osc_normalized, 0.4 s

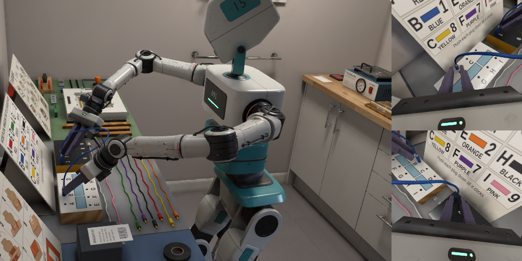R 660 -115 80, 56 40 -73, 61 -79 3, 20. L 669 143 79, 53 -42 -73, -63 -77 -2, 20. Base. Camera 768 1420 840, -34 -86 -39, -94 33 10

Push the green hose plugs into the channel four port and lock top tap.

[-0.150, -0.104, 0.197, -0.376, 0.206, 0.184, 0.69, -0.130, 0.098, 0.191, 0.392, 0.183, -0.183, 0.69, 0.000, 0.000, 0.000]
